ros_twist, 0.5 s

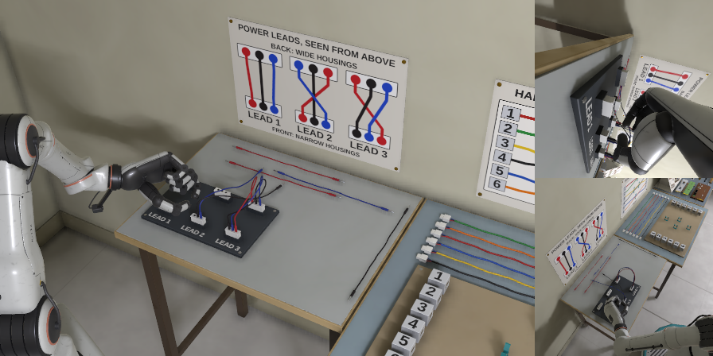R 571 192 849, 36 -85 -39, 93 37 5, 5, tips 24 47 155, 25 86 157, 9 61 104, -14 59 91, -30 56 83. Base. Camera -66 -1007 2030, 45 62 -64, 78 -62 -6

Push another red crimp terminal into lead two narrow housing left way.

twist: {linear: {x: 0.128, y: 0.062, z: 0.014}, angular: {x: 0.84, y: 0.37, z: 0.01}}
gripper: {position: 0.005}
thumb: {thumb_x: 0.000, thumb_y: 0.000, thumb_z: 0.000}
index: {index_x: 0.000, index_y: 0.000, index_z: 0.000}
middle: {middle_x: 0.000, middle_y: 0.000, middle_z: 0.000}
ring: {ring_x: 0.000, ring_y: -0.002, ring_z: 0.002}
little: {little_x: 0.000, little_y: -0.001, little_z: 0.002}
cmd_vel: {linear: {x: 0.000, y: 0.000}, angular: {z: 0.000}}
